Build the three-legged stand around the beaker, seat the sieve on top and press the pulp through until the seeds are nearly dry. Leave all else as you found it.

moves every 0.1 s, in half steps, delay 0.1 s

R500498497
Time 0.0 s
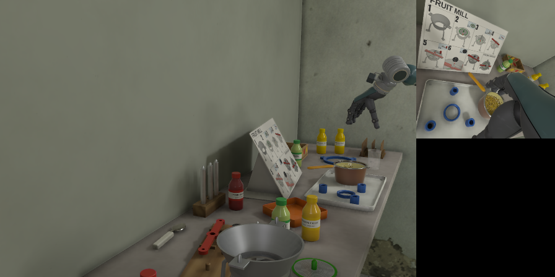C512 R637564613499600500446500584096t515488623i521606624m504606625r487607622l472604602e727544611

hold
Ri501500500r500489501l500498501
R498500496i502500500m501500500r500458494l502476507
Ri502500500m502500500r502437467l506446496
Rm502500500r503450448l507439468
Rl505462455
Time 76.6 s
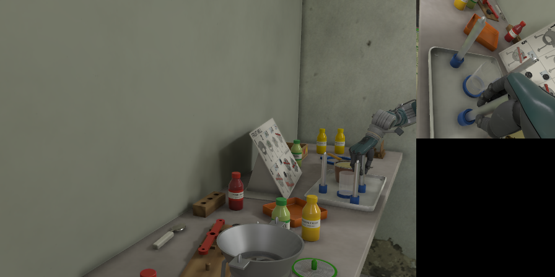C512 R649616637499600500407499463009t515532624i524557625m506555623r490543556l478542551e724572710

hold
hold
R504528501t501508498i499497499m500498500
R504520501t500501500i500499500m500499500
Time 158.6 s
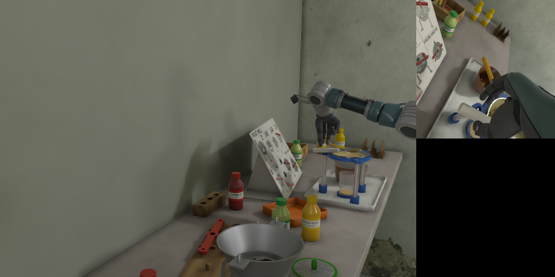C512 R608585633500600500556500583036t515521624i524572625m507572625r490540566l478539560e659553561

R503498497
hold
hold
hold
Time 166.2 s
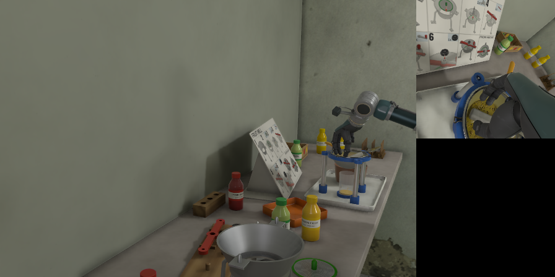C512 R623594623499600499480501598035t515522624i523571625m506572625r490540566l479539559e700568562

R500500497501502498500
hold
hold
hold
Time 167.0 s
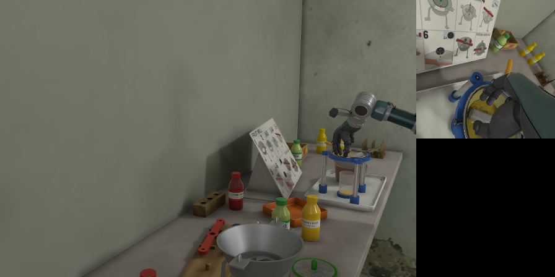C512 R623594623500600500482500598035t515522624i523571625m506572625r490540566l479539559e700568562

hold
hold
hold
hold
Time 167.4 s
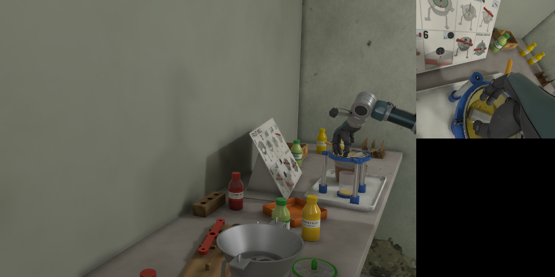C512 R623594623500600500482500598035t515522624i523571625m506572625r490540566l479539559e700568562

hold
hold
hold
hold
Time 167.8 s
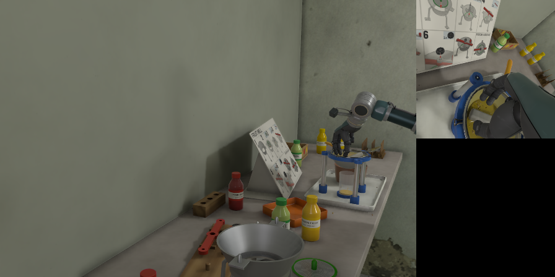C512 R623594623500600500482500598035t515522624i523571625m506572625r490540566l479539559e700568562

hold
hold
hold
hold
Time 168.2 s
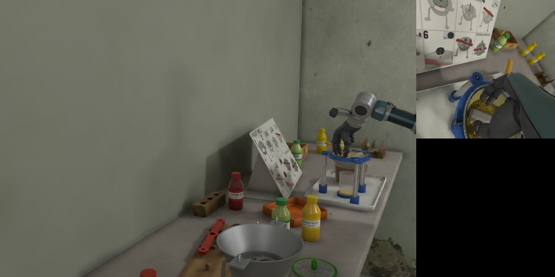C512 R623594623500600500482500598035t515522624i523571625m506572625r490540566l479539559e700568562

hold
hold
hold
hold
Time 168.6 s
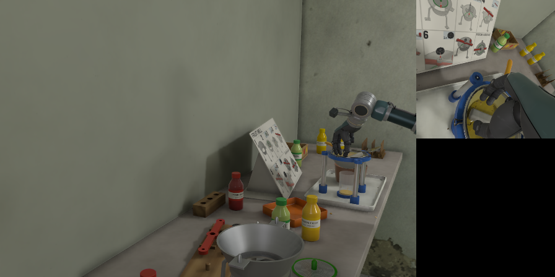C512 R623594623500600500482500598035t515522624i523571625m506572625r490540566l479539559e700568562

hold
hold
hold
hold
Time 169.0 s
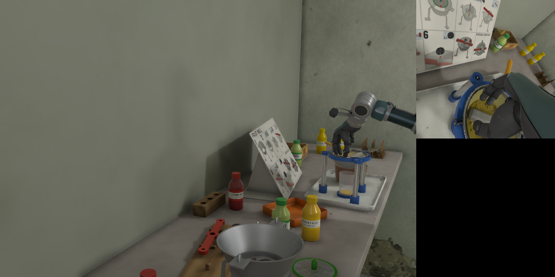C512 R623594623500600500482500598035t515522624i523571625m506572625r490540566l479539559e700568562

hold
hold
hold
hold
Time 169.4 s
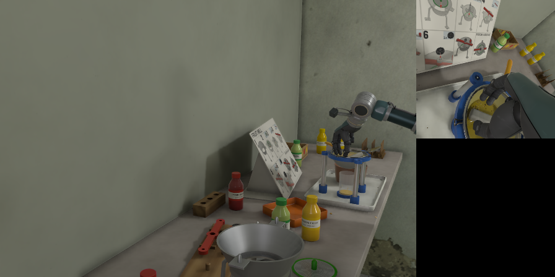C512 R623594623500600500482500598035t515522624i523571625m506572625r490540566l479539559e700568562

hold
hold
hold
hold
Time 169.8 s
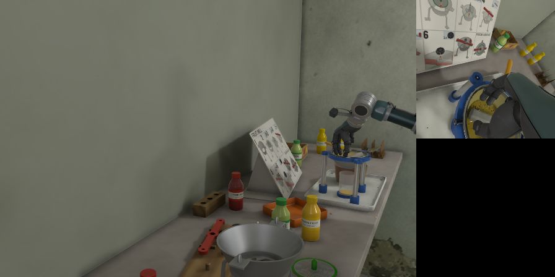C512 R623594623500600500482500598035t515522624i523571625m506572625r490540566l479539559e700568562

R504500501499500489500
R512502505496498478500
R516502506495498472500
R519504506495496469500
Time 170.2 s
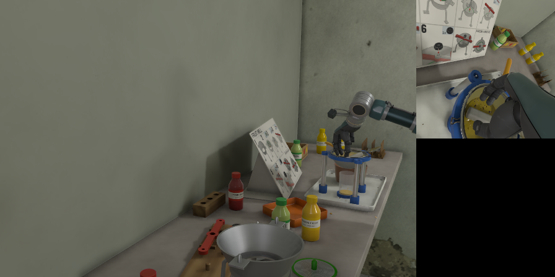C512 R625594624511599498481504598035t515522624i523571625m506572625r490540566l479539559e696565564

R519504506495496466500
R519506506493496468500
R516512503496496478500
R516518500498496487500
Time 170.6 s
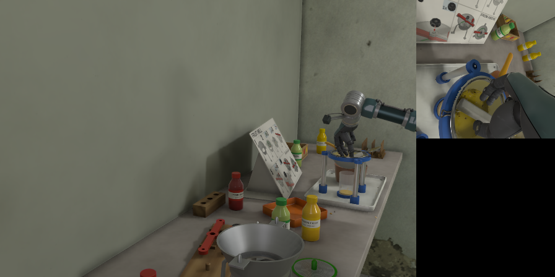C512 R630596626531595494480512597035t515522624i523571625m506572625r490540566l479539559e692562565

R514522496500498494500
R510522495e507506498
Re506500500
R500504497m501500500
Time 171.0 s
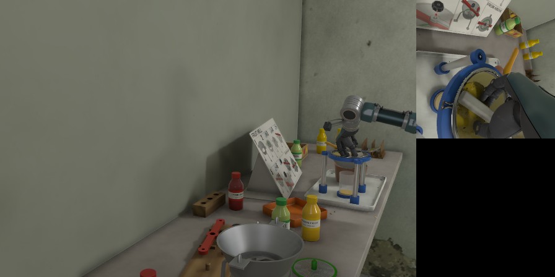C512 R633600626537593494480514597035t515522624i523571625m506571625r490540566l479539559e693562565

hold
Rm501501500
hold
Rt500503500i500498500m500498500
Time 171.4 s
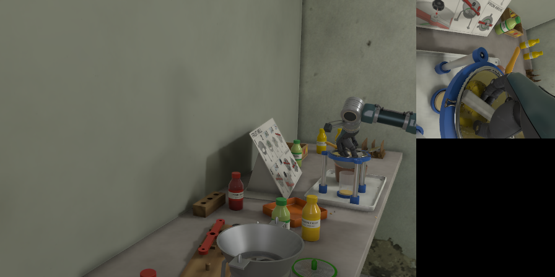C512 R633601626537593494480514597035t515522624i523571625m507571625r490540566l479539559e694562565

Rt500505500i500496500m500495500
hold
Rt500504500i500496500m500495500
Rt500504500i500496500m500495500
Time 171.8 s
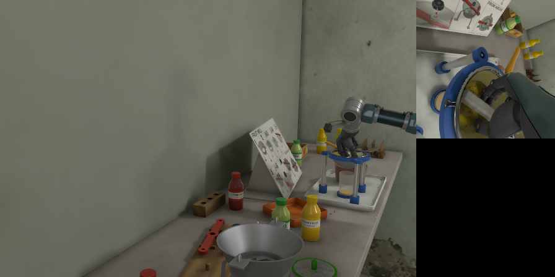C512 R633601626537593494480514597027t515526624i523568625m507567625r490540566l479539559e694563565

Rt500504500i500496500m500495500
Rt500504500i500496500m500495500
Rt500504500i500496500m500495500
Rt500499500i500496500m499500500
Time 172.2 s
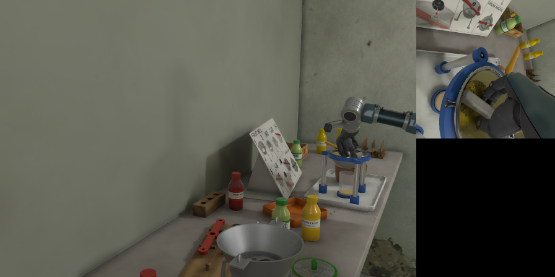C512 R633601626537593494480514597018t515530624i523563625m507562625r490540566l479539559e693562565

Ri500496500
Ri500496500
Ri500495500
Rt500506499i500498499m500497499
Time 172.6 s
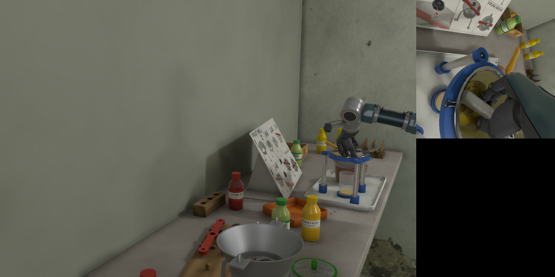C512 R633601626537593494480514597017t515529624i524559625m506561625r490540566l479539559e693562565

Rt501518495i499493497m500492497r500500498l500501498
Rt503529489i498488495m500487494r500500497l501500497
Rt504530487i497486494m499486493l501501497
Rr500500497l501501497
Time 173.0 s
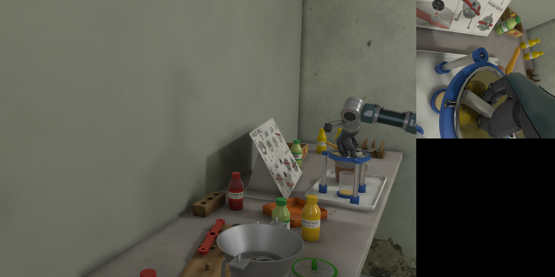C512 R633601626537593494480514597010t515534623i524557625m506559625r490540564l479539558e693562565

Rt504525489r500500497
Rl500500498
Rr500500497l500500498
hold
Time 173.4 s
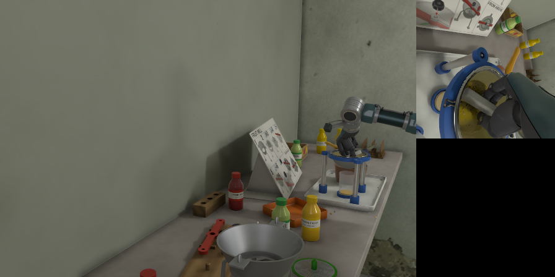C512 R633601626537593494480514597006t515537622i523558625m505558624r490540561l479540554e693562565

Ri498485494r500501497l500501498
hold
hold
Rr499501499l500501499
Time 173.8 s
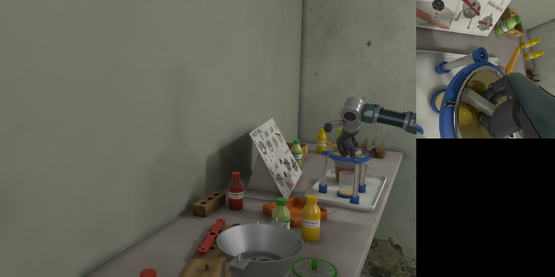C512 R633601626537593494480514597006t515537622i523558625m505558624r490541558l479541552e694562565

R500490497
R498476499
R494464498500500503500r500501499
R487458494501498511500
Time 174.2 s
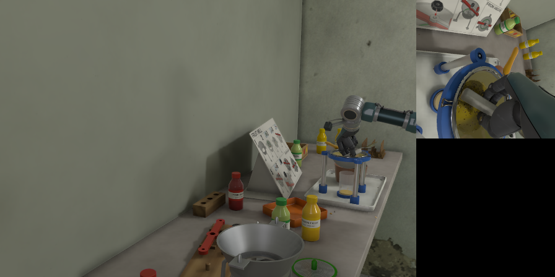C512 R633597626537593494480514597006t515537622i523558625m505558624r490542557l478542551e693561565

R481458491500496521500
R475460492501496530500
R471464491501496533500
R469466489500496534500
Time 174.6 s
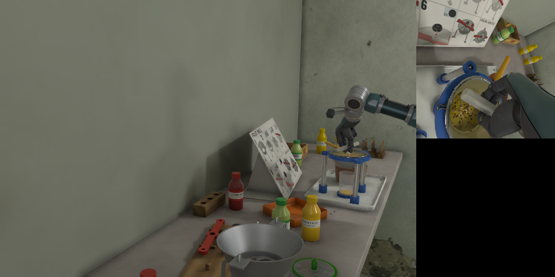C512 R628589625520598495475510596006t515537622i523558625m505558624r490542556l478542551e697561565

R467468490497496534500
R467470490497498534500
R465472488496498536500
R465474488494500534500
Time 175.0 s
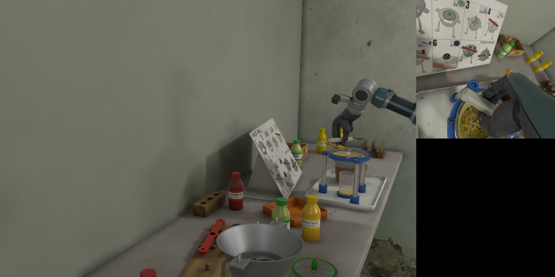C512 R620583623494600494471504596006t515537622i523558625m505558624r490542556l478542551e698564564

R465476488494500534500
R466478487494500534500e504516493
R472478489493500533500
R482480493491502535500
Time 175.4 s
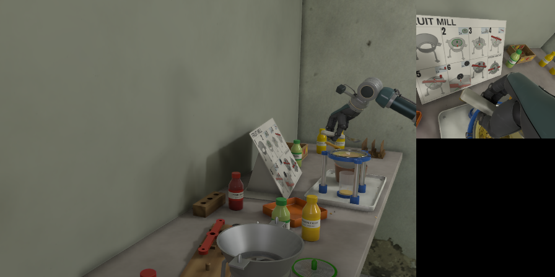C512 R613578621472595490470502595006t515537622i523558625m505558624r490542556l478542551e699567563

R492482493491500535500
R503484497491500535500
R510484501490500533500
R514486502490500533500
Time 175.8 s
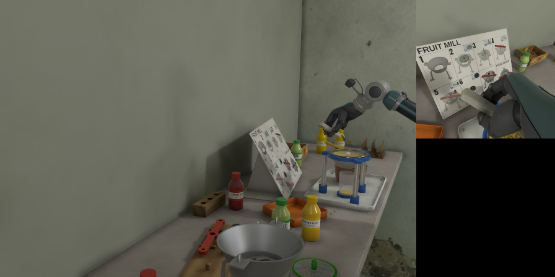C512 R611574620448584484470500595006t515537622i523558625m505558624r490542556l478542551e702573559

R516486503490500533500
R517488502491500532500
R519488503489500531500
R517490502491500529500
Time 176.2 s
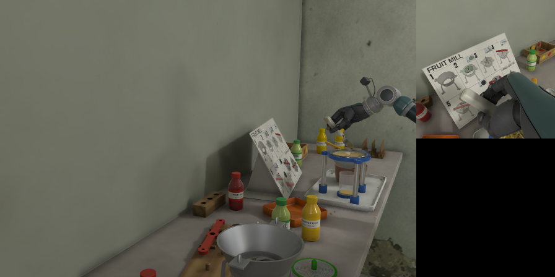C512 R614570621429567478470500595006t515537622i523558625m505558624r490542556l478542551e706578555

R511492502495502522500
hold
hold
hold
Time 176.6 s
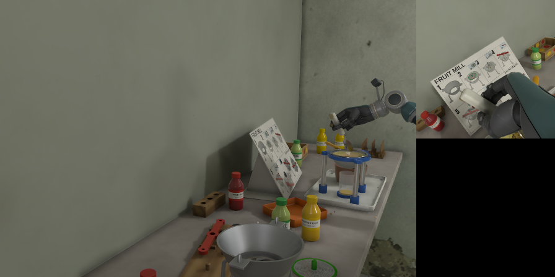C512 R616568622420554476471500596006t515537622i523558625m505558624r490542556l478542551e707582552

R498498496
hold
hold
hold
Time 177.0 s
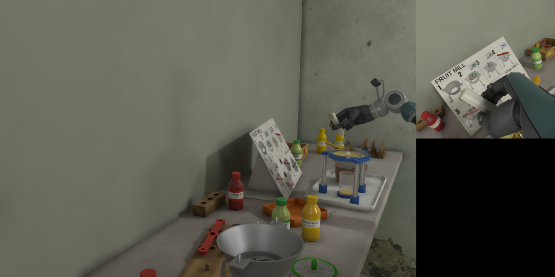C512 R616568622420555476471500596006t515537622i523558625m505558624r490542556l478542551e707582552

Rr500498503l501499503
Rr500499506l501499505
hold
Rr500500506l501500505
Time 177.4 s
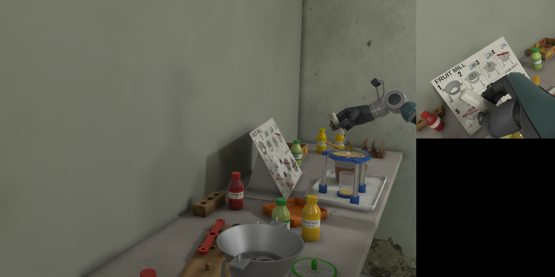C512 R616568622420555476471500596006t515537622i523558625m505558624r490541559l479541554e707582552

Rr500499505l501500505
Rl501500505
Rr500498503l501501505
Rr500498502l501500505
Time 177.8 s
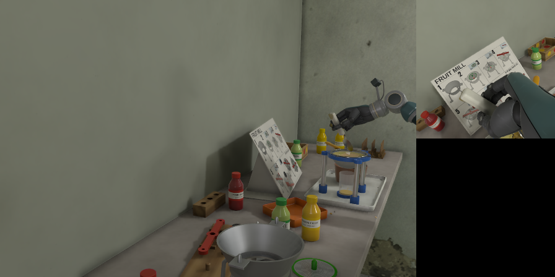C512 R616568622420555476471500596006t515537622i523558625m505558624r490540566l479541561e707582552

hold
hold
hold
hold
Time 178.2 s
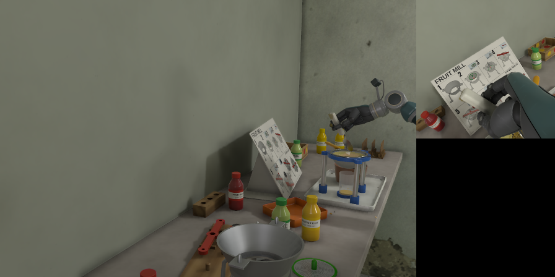C512 R616568622420555476471500596006t515537622i523558625m505558624r490538569l480540564e707582552

hold
R498498496500498500500
hold
R497498497500500500500
